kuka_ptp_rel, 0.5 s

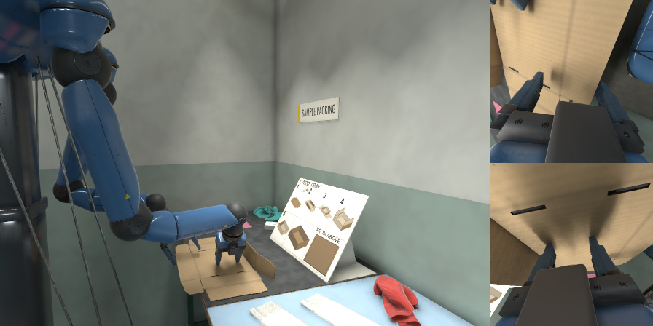R joints -17 8 81 29 -79 108, 476 12 20, 4 50 -86, -100 8 0, 60. L joints -24 -27 114 -10 -62 -68, 350 131 16, 46 -4 -89, -88 7 -46, 94. Torso joints 742. Base. Camera 155 -943 462, 38 92 -10, 93 -38 -1

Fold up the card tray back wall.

L: PTP_REL {A1 0.62, A2 0.75, A3 4.85, A4 0.71, A5 -5.42, A6 -1.68}
